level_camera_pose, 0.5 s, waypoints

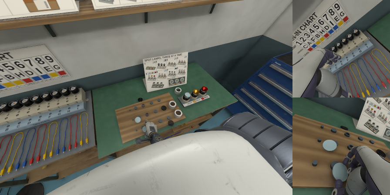R -5 735 224, -26 95 15, 0 -16 99, 25, tips 17 19 106, 16 74 108, 6 44 68, -10 40 60, -21 40 55. L -571 345 89, 0 100 0, 37 0 -93, 96, tips 15 12 123, 21 -106 124, 4 -106 125, -13 -107 122, -28 -104 102. Base. Head -22 55. Camera 746, 0 82 57, 100 0 0
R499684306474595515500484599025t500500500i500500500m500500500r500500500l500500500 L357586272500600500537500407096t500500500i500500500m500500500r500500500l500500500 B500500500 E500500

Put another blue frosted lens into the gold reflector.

R500680307474595515500484599010t500504499i500496499m500501497r500501498l500501498
